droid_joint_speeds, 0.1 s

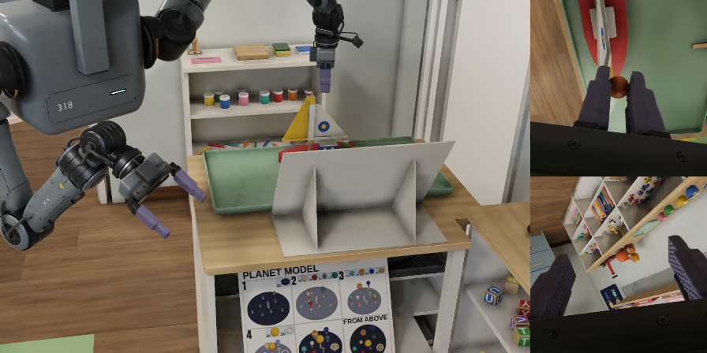R joints 8 -4 -21 133 -9 -84 30, 506 -47 1045, 77 32 -54, -16 93 32, 94. L joints 43 129 -64 105 -69 23 -60, 154 684 1016, 0 1 -100, 68 -73 0, 20. Torso joints 385. Base. Camera 1474 -658 1746, -67 57 -48, 65 76 0

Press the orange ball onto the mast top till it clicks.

[-0.01, 0.01, -0.01, 0.01, 0.00, 0.00, 0.01, 0.00, 0.26, 0.38, -0.23, 0.23, 0.05, 0.10, 0.17, 1.00, 0.002, 0.000, 0.000, 0.00]
